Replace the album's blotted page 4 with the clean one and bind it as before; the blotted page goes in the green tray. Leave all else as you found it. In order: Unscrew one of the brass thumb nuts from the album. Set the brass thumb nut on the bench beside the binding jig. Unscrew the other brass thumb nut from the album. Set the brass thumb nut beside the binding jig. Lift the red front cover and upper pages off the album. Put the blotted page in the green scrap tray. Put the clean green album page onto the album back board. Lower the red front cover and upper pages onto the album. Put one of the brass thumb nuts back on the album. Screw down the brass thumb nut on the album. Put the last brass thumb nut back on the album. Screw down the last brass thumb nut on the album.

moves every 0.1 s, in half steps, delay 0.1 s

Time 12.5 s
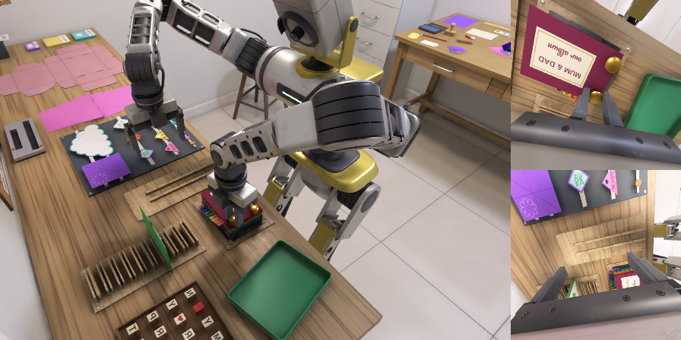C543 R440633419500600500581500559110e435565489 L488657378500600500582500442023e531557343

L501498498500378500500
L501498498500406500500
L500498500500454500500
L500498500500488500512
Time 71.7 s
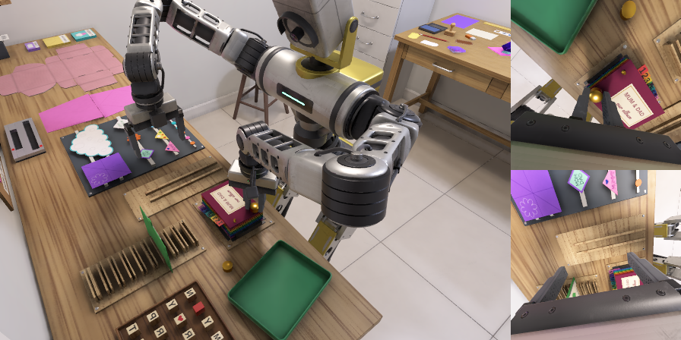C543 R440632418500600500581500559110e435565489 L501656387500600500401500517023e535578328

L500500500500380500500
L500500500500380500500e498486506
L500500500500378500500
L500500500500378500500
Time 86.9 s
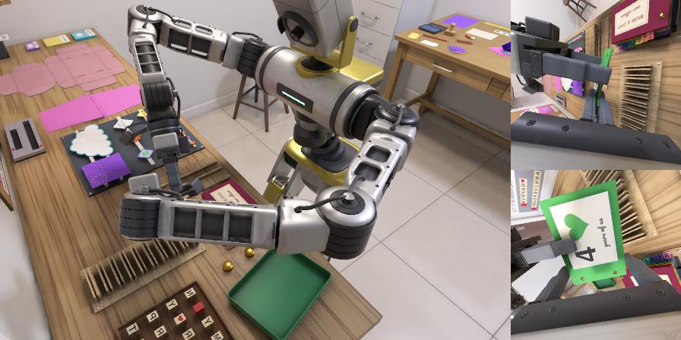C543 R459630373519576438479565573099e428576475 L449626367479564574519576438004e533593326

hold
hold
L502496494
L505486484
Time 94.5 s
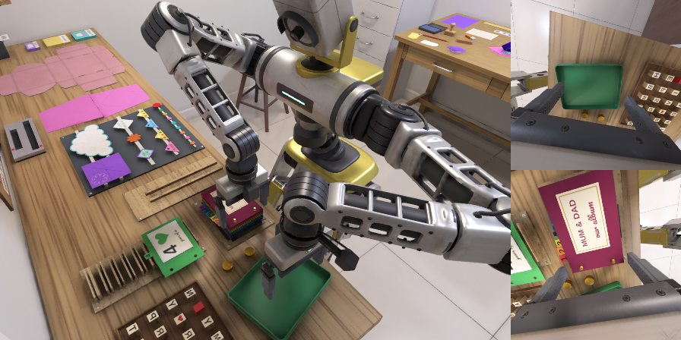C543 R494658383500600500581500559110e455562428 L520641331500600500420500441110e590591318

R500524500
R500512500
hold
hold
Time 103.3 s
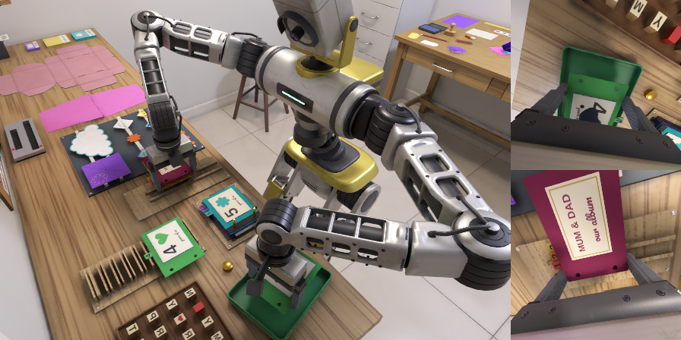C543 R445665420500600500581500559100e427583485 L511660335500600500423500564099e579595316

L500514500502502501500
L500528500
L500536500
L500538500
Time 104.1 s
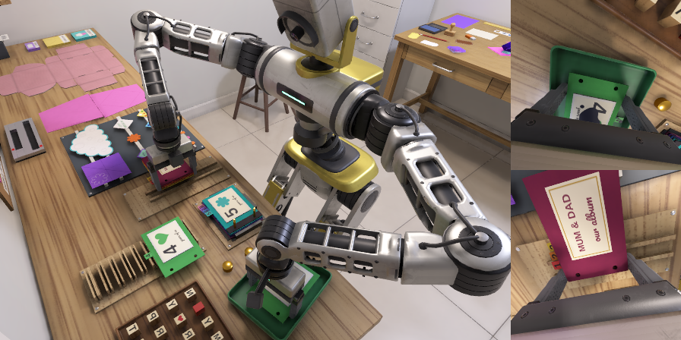C543 R445665420500600500581500559100e427583485 L511670335500600501423500564099e579599316

L500500500500500500506
hold
L500500500500500500500
hold
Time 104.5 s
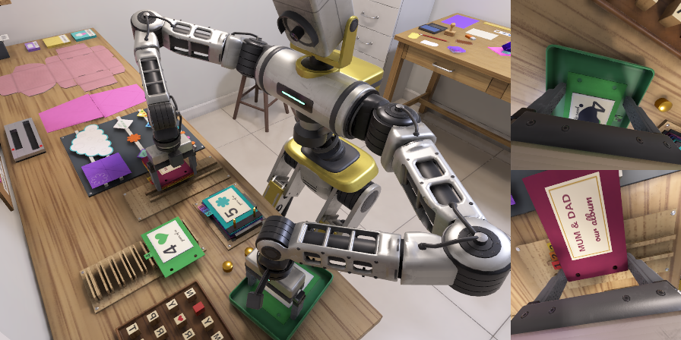C543 R445665420500600500581500559100e427583485 L511670335500600500423500564105e578599316

hold
L500488500
L500472500
L500454500
L499444502
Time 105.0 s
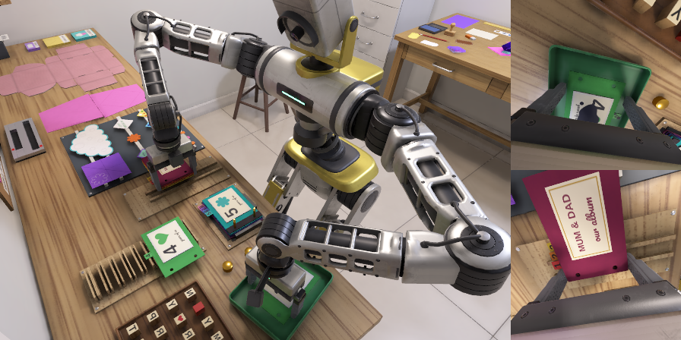C543 R445665420500600500581500559100e427583485 L511668335500600500423500564105e579599316

L489450504500492500500
L477464507500482500500e473478499
L457478513500470500500
L441488521500456500505
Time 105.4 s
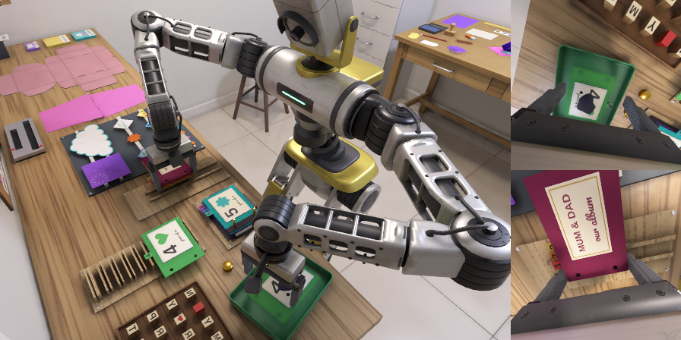C543 R445665420500600500581500559100e427583485 L508657336500600500419500559105e577594316

L428494525500444500500
L418494528500438500500
L414494530500436500500
L416494531500436500500
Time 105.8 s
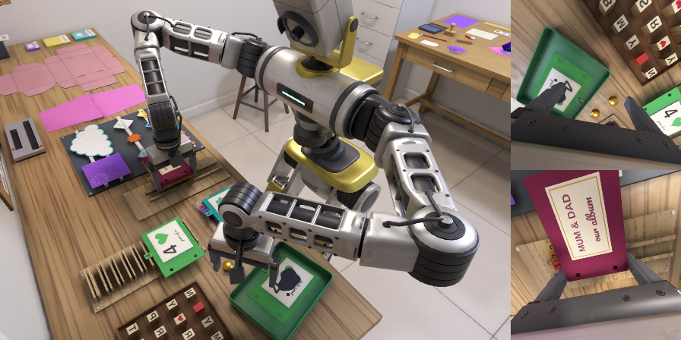C543 R445665420500600500581500559100e427583485 L496655340500600500405500530110e561593316

L417494530500436500500
L417492530500436503500e423490529
L418492528500438503500
L422494526499442502500
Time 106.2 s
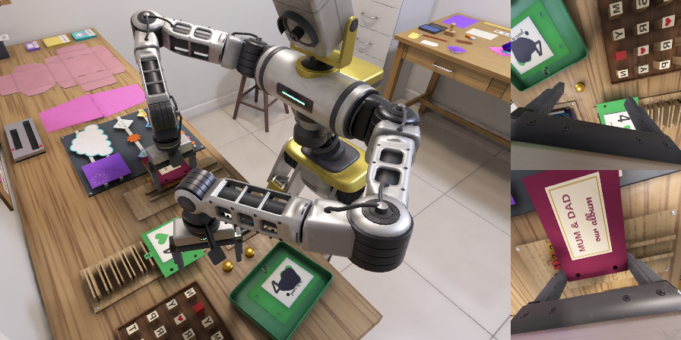C543 R445665420500600500581500559100e427583485 L475654348500600500403500477110e542592322

L439500521500452500500
L458506516500466500500
L477514507499482502500
L489520504499492502500
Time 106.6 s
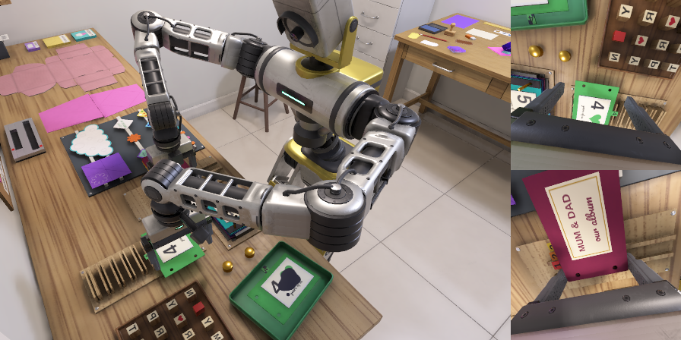C543 R444665420500600500581500559100e427583485 L462653352501600500416501446110e529592329

L497514500
hold
hold
hold
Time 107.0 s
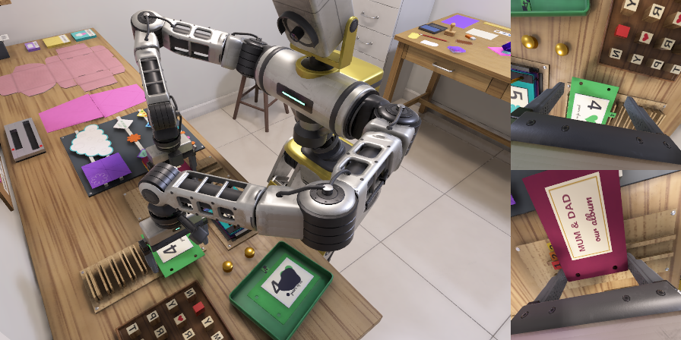C543 R445665420500600500581500559100e427583485 L460656353500600500419500441110e528593329

hold
L500510500
L502522501
L502530501
L502532501
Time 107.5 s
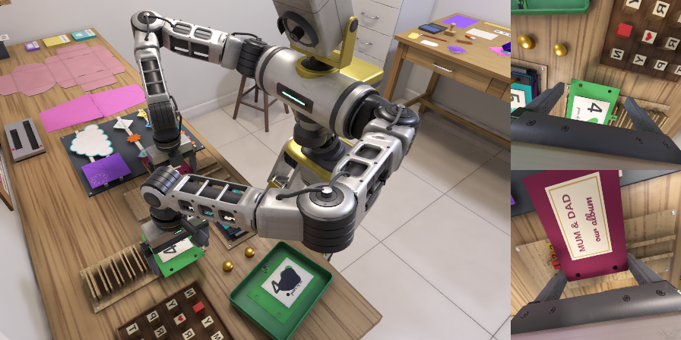C543 R445665420500600500581500559100e427583485 L460659353500600500419500441110e528594329

L500528500
L500520500
L500512500
hold
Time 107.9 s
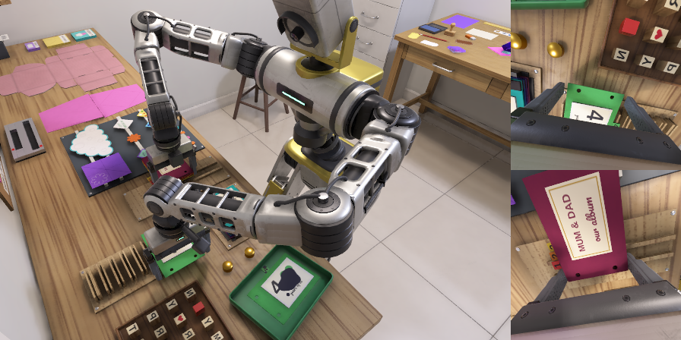C543 R445665420500600500581500559100e427583485 L460664353500600500419500441110e527597329

hold
L500498500502500501470
hold
L501500498500500500500
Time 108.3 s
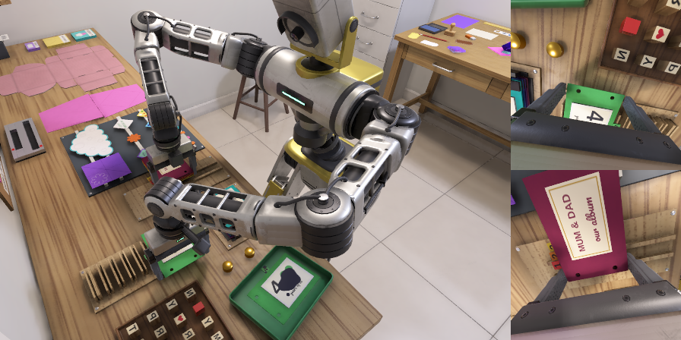C543 R445665420500600500581500559100e427583485 L460665353500600500419500441105e528597329

hold
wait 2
L500486500
L502470501
L505454506
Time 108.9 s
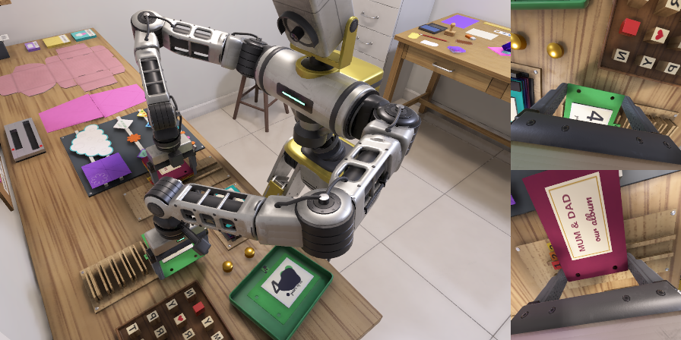C543 R445665420500600500581500559100e427583485 L461664353500600500419500441099e528597329

L510446513
L521454526
L532470537
L544486551
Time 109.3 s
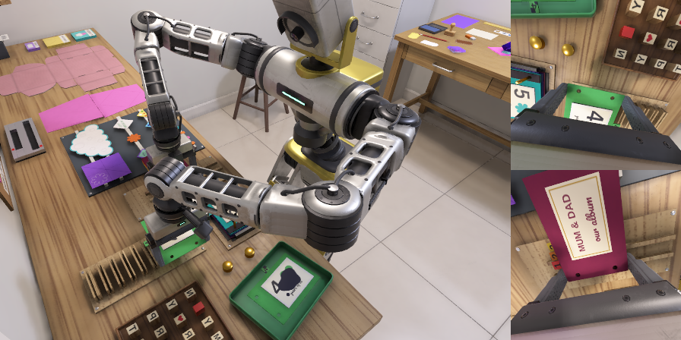C543 R445665420500600500581500559100e427583485 L463654356500600500419500441099e530592328

L554496564
L561504572e512488494
L563506573
L561506572
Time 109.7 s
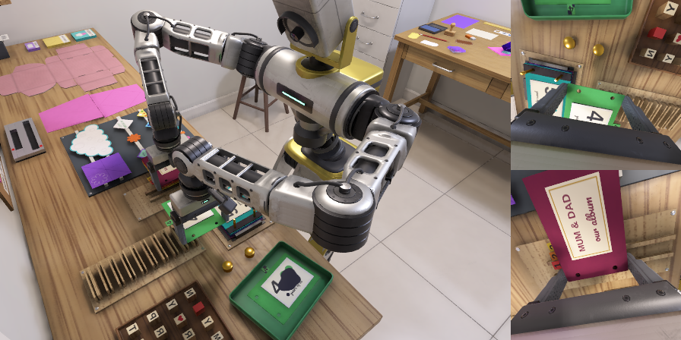C543 R445665420500600500581500559100e427583485 L474652369499600499419499441099e532589327

L558504569
L548504559
L538504546
L525504529501498498500
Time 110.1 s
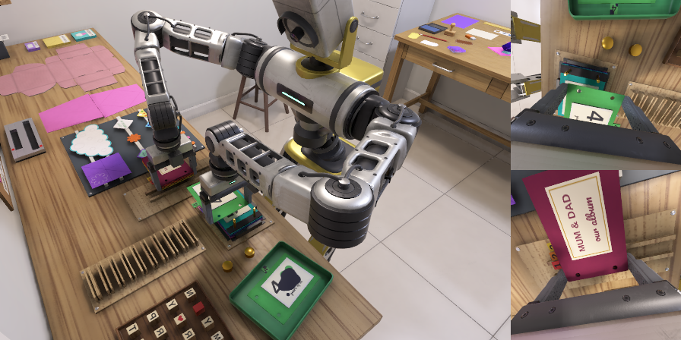C543 R445665420500600500581500559100e427583485 L486653383500600499419499441099e531588328

L517504518
L508504509
hold
hold
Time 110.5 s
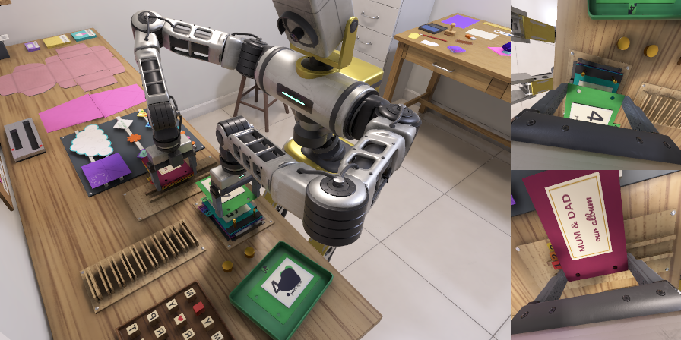C543 R445665420500600500581500559100e427583485 L491654388500600500420500440099e530589328

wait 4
L501500498
L504502495
L505502494
L506502492
